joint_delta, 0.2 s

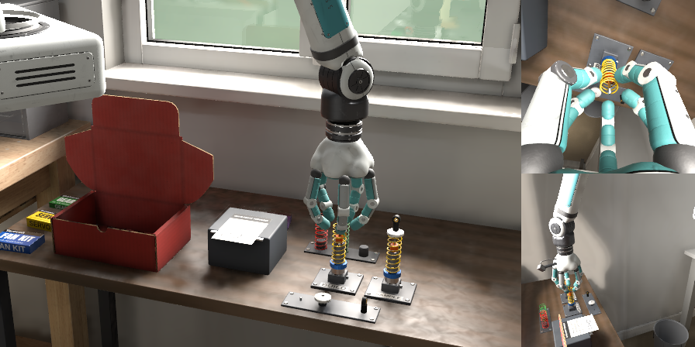R joints 9 62 94 0 24 82, 589 -87 124, 0 0 -100, -2 -100 0, 36, tips 0 -26 147, 25 -8 147, 15 21 147, -16 21 147, -25 -8 147. Torso joints 888. Base. Camera -226 -966 661, 55 75 -36, 81 -59 1

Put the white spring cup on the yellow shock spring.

R508458534502510423501i500500500m500500500r500500500l500500500
